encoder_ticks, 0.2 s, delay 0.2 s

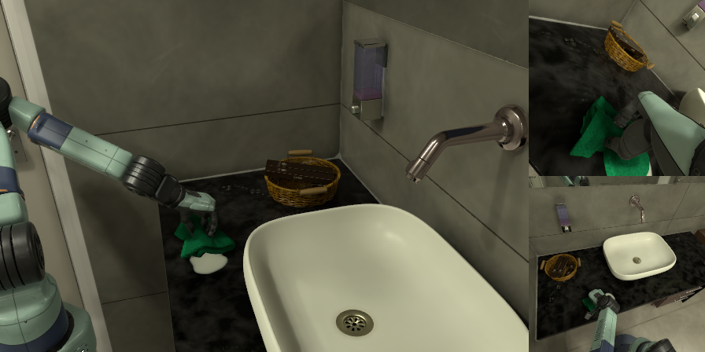R joints 41 -58 95 131 111 43 -72, 164 415 30, 4 6 -100, 50 86 7, 10, tips 17 24 125, 21 50 125, 7 50 126, -13 48 121, -27 49 109. Camera 829 -441 729, -44 77 -46, 88 47 -5
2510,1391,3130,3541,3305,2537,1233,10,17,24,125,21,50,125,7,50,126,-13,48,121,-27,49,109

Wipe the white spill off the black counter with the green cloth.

2572,1397,3113,3610,3354,2613,1098,0,19,64,109,19,28,115,5,37,119,-13,47,121,-27,49,109
